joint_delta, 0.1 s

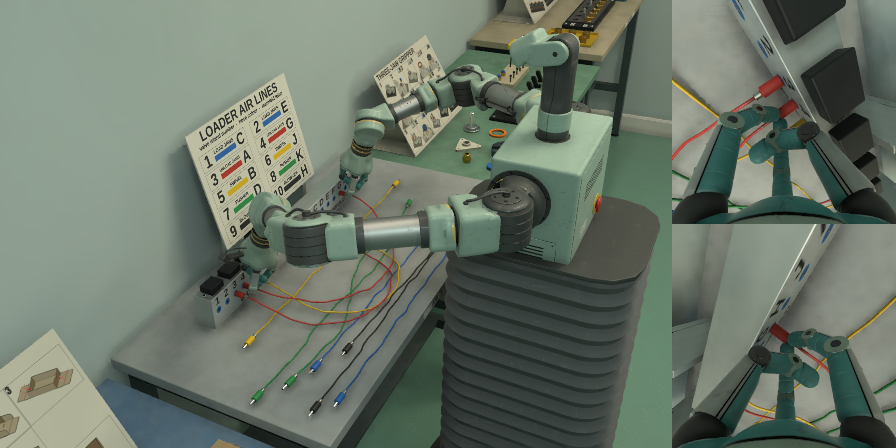R joints 87 36 -104 82 -127 72 33, 636 -236 57, 34 0 -94, -94 0 -34, 20, tips 0 28 103, 7 10 143, -9 9 143. L joints 89 37 -108 82 -123 69 34, 636 245 58, 34 0 -94, 94 0 34, 20, tips 0 -28 103, 8 -10 144, -8 -10 144. Torso joints 394. Base. Camera -312 1406 1160, 43 -72 -54, -87 -49 -5

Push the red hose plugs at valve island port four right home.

R497517498541470495535497t500500500i482487486m517486486 L499517497542468495537495i483513487m517513487 B501500500
